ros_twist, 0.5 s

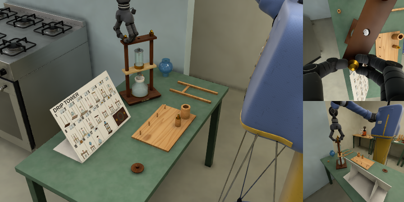R 899 -212 394, -1 0 -100, -97 25 1, 15, tips 0 -23 158, 15 13 160, -15 15 159. Base. Camera 12 1191 1136, 38 -73 -57, -89 -46 0

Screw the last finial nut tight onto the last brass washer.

twist: {linear: {x: 0.001, y: -0.001, z: -0.001}, angular: {x: -0.02, y: 0.00, z: -1.88}}
gripper: {position: 0.001}
thumb: {thumb_x: 0.000, thumb_y: 0.000, thumb_z: 0.000}
index: {index_x: 0.000, index_y: 0.000, index_z: 0.000}
middle: {middle_x: 0.000, middle_y: 0.000, middle_z: 0.000}
cmd_vel: {linear: {x: 0.000, y: 0.000}, angular: {z: 0.000}}
